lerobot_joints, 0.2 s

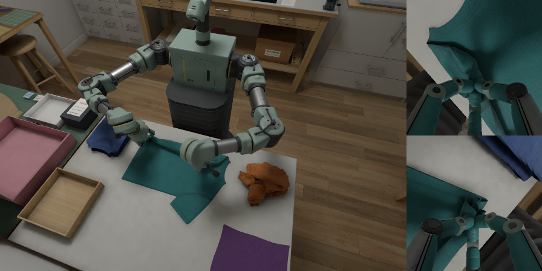R joints 85 35 -81 102 157 -133 -61, 407 -163 47, -39 0 -92, -92 1 39, 0, tips 0 -9 143, 7 4 143, -6 1 142. L joints 89 27 -85 86 -121 134 13, 462 134 65, -39 0 -92, 92 0 -39, 1, tips 0 10 143, 7 -4 143, -7 -3 143. Torso joints 259. Base. Camera 885 267 863, -56 -17 -81, -29 96 0
{"right_j1.pos": 84.6, "right_j2.pos": 35.3, "right_j3.pos": -81.3, "right_j4.pos": 101.9, "right_j5.pos": 156.9, "right_j6.pos": -132.6, "right_j7.pos": -60.7, "right_grip.pos": 0, "right_thumb_x.pos": 0.0, "right_thumb_y.pos": -8.6, "right_thumb_z.pos": 142.5, "right_index_x.pos": 7.3, "right_index_y.pos": 3.9, "right_index_z.pos": 142.5, "right_middle_x.pos": -6.4, "right_middle_y.pos": 1.0, "right_middle_z.pos": 141.6, "left_j1.pos": 89.5, "left_j2.pos": 27.1, "left_j3.pos": -85.0, "left_j4.pos": 86.1, "left_j5.pos": -120.6, "left_j6.pos": 134.0, "left_j7.pos": 12.6, "left_grip.pos": 1, "left_thumb_x.pos": 0.0, "left_thumb_y.pos": 9.6, "left_thumb_z.pos": 143.5, "left_index_x.pos": 7.0, "left_index_y.pos": -4.3, "left_index_z.pos": 142.9, "left_middle_x.pos": -7.5, "left_middle_y.pos": -3.0, "left_middle_z.pos": 142.6, "t1.pos": 258.9, "forward.pos": 0.0, "left.pos": 0.0, "turn_left.pos": 0.0}

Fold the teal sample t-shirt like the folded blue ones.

{"right_j1.pos": 84.5, "right_j2.pos": 34.7, "right_j3.pos": -82.4, "right_j4.pos": 99.9, "right_j5.pos": 157.0, "right_j6.pos": -132.1, "right_j7.pos": -62.7, "right_grip.pos": 15, "right_thumb_x.pos": 0.0, "right_thumb_y.pos": 11.8, "right_thumb_z.pos": 128.6, "right_index_x.pos": -19.6, "right_index_y.pos": -11.5, "right_index_z.pos": 119.3, "right_middle_x.pos": 19.3, "right_middle_y.pos": -11.0, "right_middle_z.pos": 119.6, "left_j1.pos": 88.8, "left_j2.pos": 25.7, "left_j3.pos": -86.6, "left_j4.pos": 81.9, "left_j5.pos": -120.4, "left_j6.pos": 133.8, "left_j7.pos": 9.7, "left_grip.pos": 17, "left_thumb_x.pos": 0.0, "left_thumb_y.pos": -12.6, "left_thumb_z.pos": 128.7, "left_index_x.pos": -20.7, "left_index_y.pos": 12.3, "left_index_z.pos": 118.7, "left_middle_x.pos": 20.4, "left_middle_y.pos": 11.6, "left_middle_z.pos": 118.8, "t1.pos": 259.7, "forward.pos": -0.1, "left.pos": 0.2, "turn_left.pos": 0.0}
